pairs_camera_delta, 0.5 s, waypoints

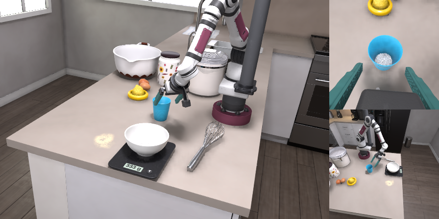R 8 -32 1246, -28 41 87, 93 -9 35, 80. Camera 625, 8 -89 -44

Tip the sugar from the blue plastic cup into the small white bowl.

position x=-28 y=+40 z=+87 rotation rx=+0.0 ry=+0.0 rz=-0.1
